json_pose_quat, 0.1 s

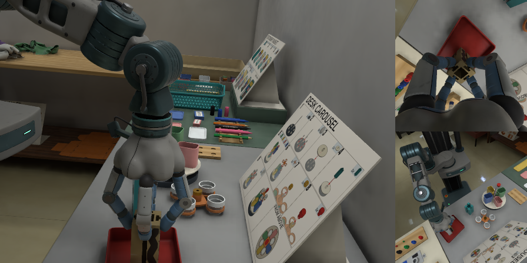R 608 -167 109, 0 0 -100, 96 28 0, 38, tips 0 -29 157, 28 0 157, 0 28 157, -28 0 157. Camera 808 -699 470, -22 92 -33, 96 26 8
{"arm": {"position": [0.608, -0.167, 0.109], "rotation": [0.001, -0.599, -0.801, -0.001], "gripper": 0.038, "thumb": [0.000, -0.029, 0.157], "index": [0.028, 0.000, 0.157], "middle": [0.000, 0.028, 0.157], "ring": [-0.028, 0.000, 0.157]}}

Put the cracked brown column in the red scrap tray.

{"arm": {"position": [0.607, -0.166, 0.100], "rotation": [0.000, -0.599, -0.801, -0.002], "gripper": 0.023, "thumb": [0.000, -0.016, 0.152], "index": [0.008, 0.001, 0.148], "middle": [-0.001, 0.006, 0.147], "ring": [-0.008, 0.001, 0.148]}}
